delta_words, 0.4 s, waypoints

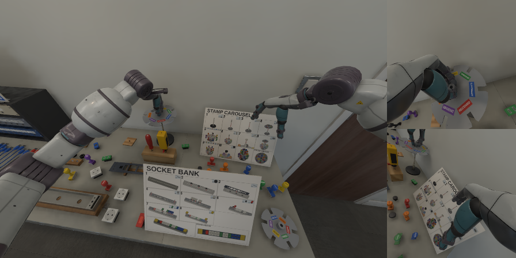R 328 374 443, 0 100 -1, -42 1 91, 119, tips 21 -14 152, 30 130 154, 6 130 154. L -201 426 628, 2 100 5, 10 5 -99, 13, tips 21 -39 153, 34 -73 155, 9 -73 154. Base. Head 0 42. Camera 1459, 0 67 74, 100 0 0

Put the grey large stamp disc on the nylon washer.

R away 1 tipaway 0t500500500i500500500m500500500 L down 28 away 1 tipaway 0 close 13t501492498i499503499m500501500 B499500500
